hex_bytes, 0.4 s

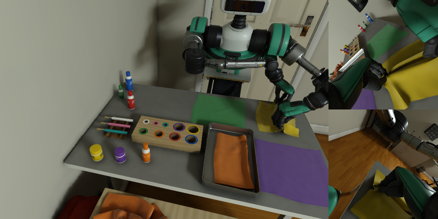R 577 588 826, 0 100 -1, 97 0 -25, 0, tips 15 41 126, 21 53 126, 2 48 124, -13 47 122, -28 49 110. L 514 587 662, 1 100 0, 94 -1 -33, 0, tips 14 -46 121, 24 -55 125, 5 -59 126, -13 -51 122, -28 -53 109. Base. Camera 630, 1 61 79, 100 -1 0

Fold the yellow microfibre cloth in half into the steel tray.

8038017DE800800800FFF8008008008008008008008008008008008008008008008028007D4800800800FFF800800800800800800800800800800800800800800800800800800
